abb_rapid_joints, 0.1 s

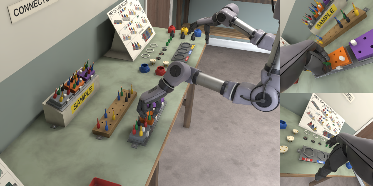R joints 0 -10 110 -11 -60 2, 514 -233 142, 23 0 -97, 97 -10 23, 96, tips 15 -12 123, 26 105 124, 5 106 125, -16 106 122, -40 102 103. L joints -7 9 99 -21 -67 33, 419 402 49, -11 18 -98, -87 -50 0, 17, tips 15 -30 124, 22 -62 125, 5 -63 125, -12 -42 59, -27 -39 54. Torso joints 547. Base. Camera -78 1185 786, 47 -68 -56, -82 -57 0
T_ROB_R: MoveAbsJ [0.0,-10.2,110.1,-11.3,-59.6,2.3], vmax, fine, tool0;
T_ROB_R: g_MoveTo 96.0;
T_ROB_R: Set_thumb [15.0,-12.1,123.1];
T_ROB_R: Set_index [25.9,105.4,124.4];
T_ROB_R: Set_middle [5.0,106.3,125.3];
T_ROB_R: Set_ring [-16.1,106.2,121.7];
T_ROB_R: Set_little [-39.7,102.0,103.2];
T_ROB_L: MoveAbsJ [-6.5,8.8,99.2,-20.9,-66.9,32.6], vmax, fine, tool0;
T_ROB_L: g_MoveTo 17.0;
T_ROB_L: Set_thumb [14.5,-30.4,123.8];
T_ROB_L: Set_index [21.8,-61.9,124.5];
T_ROB_L: Set_middle [5.0,-62.9,124.9];
T_ROB_L: Set_ring [-11.6,-42.1,59.2];
T_ROB_L: Set_little [-27.4,-38.9,53.9];
Set_torso [546.8];
Set_base [0.0,0.0,0.0];

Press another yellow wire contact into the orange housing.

T_ROB_L: MoveAbsJ [-6.5,8.9,99.9,-20.7,-67.5,32.4], vmax, fine, tool0;
T_ROB_L: Set_thumb [15.2,-30.6,123.9];
T_ROB_L: Set_index [21.8,-62.7,125.1];
T_ROB_L: Set_middle [5.0,-63.0,125.3];
T_ROB_L: Set_ring [-11.6,-41.2,64.1];
T_ROB_L: Set_little [-27.6,-37.4,58.7];
Set_base [0.1,-0.1,0.0];
